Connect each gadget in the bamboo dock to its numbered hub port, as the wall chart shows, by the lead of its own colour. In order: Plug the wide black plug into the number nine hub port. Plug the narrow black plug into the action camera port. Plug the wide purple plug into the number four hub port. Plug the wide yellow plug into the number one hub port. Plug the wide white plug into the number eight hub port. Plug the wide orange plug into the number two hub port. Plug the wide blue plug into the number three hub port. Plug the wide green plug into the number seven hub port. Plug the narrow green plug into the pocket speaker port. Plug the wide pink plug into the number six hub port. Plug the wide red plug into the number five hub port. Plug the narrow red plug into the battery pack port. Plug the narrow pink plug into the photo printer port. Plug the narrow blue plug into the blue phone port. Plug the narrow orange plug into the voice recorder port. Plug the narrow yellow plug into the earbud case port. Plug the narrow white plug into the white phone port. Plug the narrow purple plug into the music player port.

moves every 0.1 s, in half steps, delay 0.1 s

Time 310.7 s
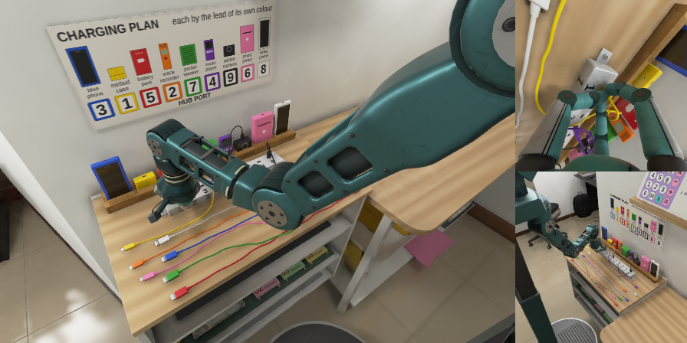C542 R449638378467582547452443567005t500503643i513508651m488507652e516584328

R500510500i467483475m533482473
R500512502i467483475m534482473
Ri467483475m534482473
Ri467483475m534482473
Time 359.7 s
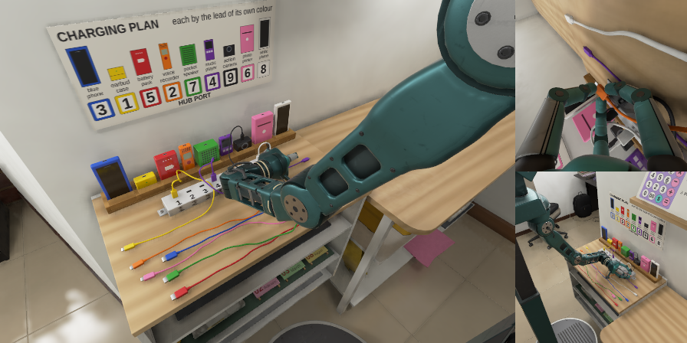C542 R525640419534547582415552506016t500483653i513508652m485508653e528588332

hold
R499502502i498499499
hold
hold
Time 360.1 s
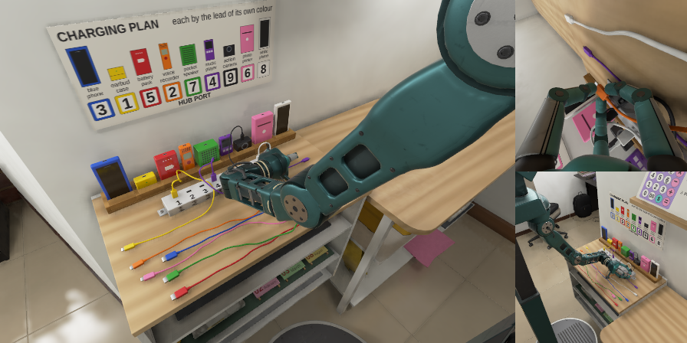C542 R525640419534547582415552506016t500483653i514508652m485508653e528588332

Rt500499500i499500499m502499498
R500502500
Rt500499500i500500499
Ri499500500
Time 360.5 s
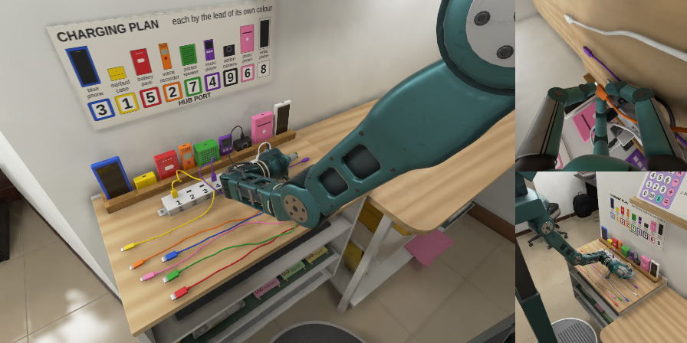C542 R525640419534547582415552506018t500482653i514508651m485509652e528588332

Ri500500501
Rm501499500
hold
hold
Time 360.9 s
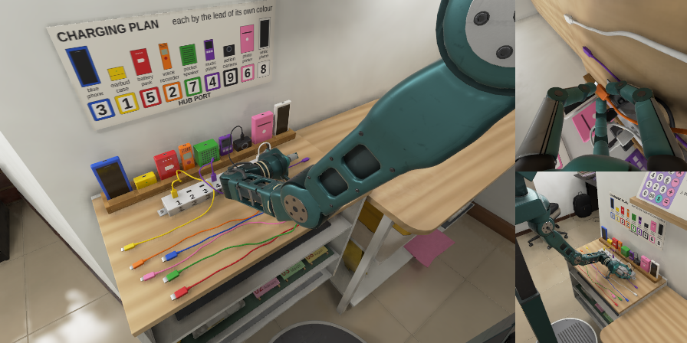C542 R525640419534547582415552506018t500482653i515509653m485508652e528588332

Ri500500499m501500500
hold
Rt500503500i499500500m499500500
Rt500505500i501500500
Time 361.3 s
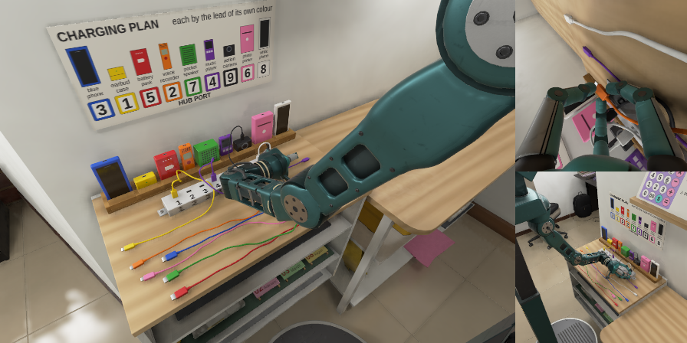C542 R525640419534547582415552506018t500482653i515509652m485509652e528588332

Rt500505500
Rt500505500
Rt500505500
Rt500505500m499500500
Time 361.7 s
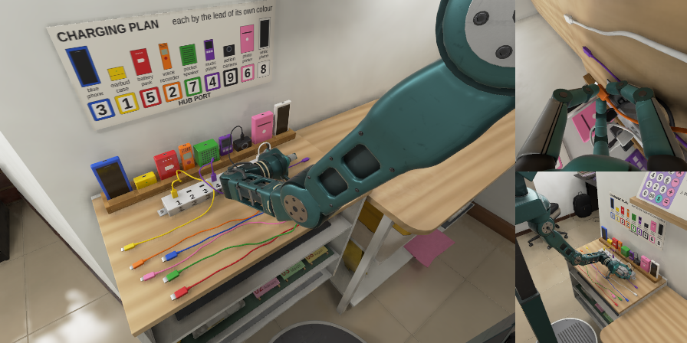C542 R525640419534547582415552506015t500488653i516509652m484509652e528588332

Rt500503500
Rt500506497i493496497m507496497
Ri492495497m508495497
hold
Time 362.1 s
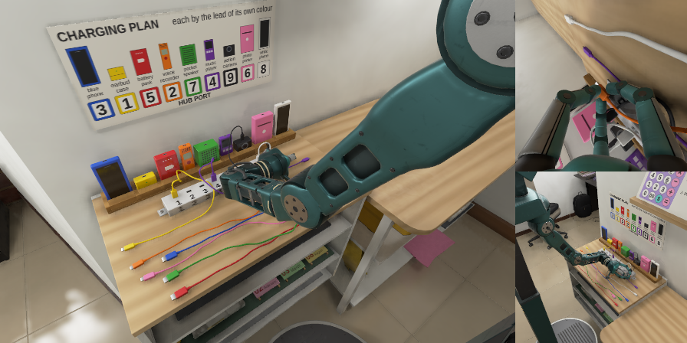C542 R525640419534547582415552506011t500492652i515508652m485508652e528588332

Rt500505497i493496497m507496497
R500498498t500506497i491495496m509495496
R501496498t500507496i490494495m510494495
R503494495
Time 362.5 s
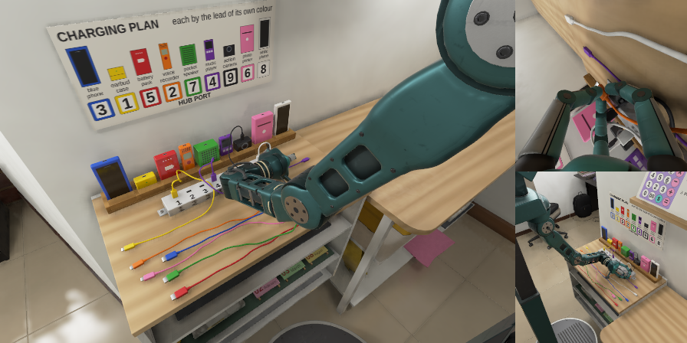C542 R525640419534547582415552506009t500494651i514508652m486508652e529588332

R505492495t500506497i488493494m512493494
R506494492t500507497i487492493m513493493
R505494495t500507496i486492492m514492492
R501496498t500508495i485491491
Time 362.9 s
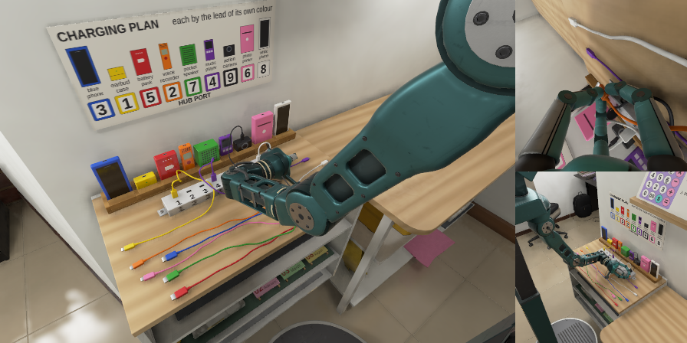C542 R526638418534547582415552506007t500496650i514508652m487508652e531590329

Rt500508495i484491491m515491491
Rt500509495i483490490m516490490
Rt500509494i482490489m518490489
Rt500510494i481489488
